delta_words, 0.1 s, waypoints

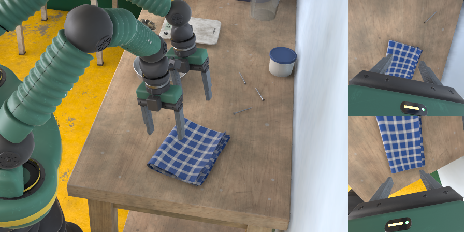R 15 1054 1164, 16 98 -7, 91 -17 -39, 80. L 97 1052 1327, 22 97 -9, 89 -24 -38, 80. Camera 1206, 2 65 76, 100 -4 0

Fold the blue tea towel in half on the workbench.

done
